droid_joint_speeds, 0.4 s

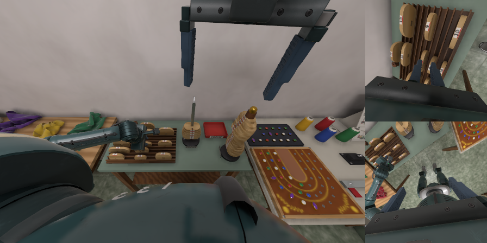R joints 134 13 -85 97 -45 98 -91, 288 16 1340, 0 0 -100, 0 -100 0, 110. L joints 14 66 -44 123 31 -72 -18, 393 326 901, 40 13 -91, -86 -29 -42, 21. Torso joints 504. Base. Head 18 46. Camera 106 26 1433, 66 22 -72, 32 -95 0

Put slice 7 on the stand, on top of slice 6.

[0.00, 0.00, 0.00, 0.00, 0.00, 0.00, 0.00, 0.00, -0.21, 0.77, 0.08, -0.39, 1.40, 0.52, -0.85, 0.81, 0.000, 0.000, 0.000, 0.000, 0.00, 0.00]
